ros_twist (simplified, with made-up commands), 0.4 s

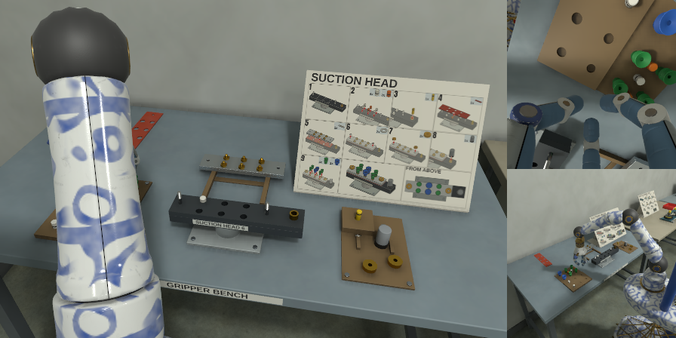R 542 155 962, 0 -2 -100, 98 -18 0, 22, tips 0 -19 146, 16 10 147, -17 10 147. Base. Camera -140 -131 1494, 81 -1 -59, -1 -100 1

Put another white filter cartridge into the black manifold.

twist: {linear: {x: 0.021, y: 0.215, z: -0.077}, angular: {x: 0.02, y: 0.01, z: 0.00}}
gripper: {position: 0.022}
thumb: {thumb_x: 0.000, thumb_y: 0.000, thumb_z: 0.000}
index: {index_x: 0.000, index_y: 0.000, index_z: 0.000}
middle: {middle_x: 0.000, middle_y: 0.000, middle_z: 0.000}
cmd_vel: {linear: {x: 0.000, y: 0.000}, angular: {z: 0.000}}
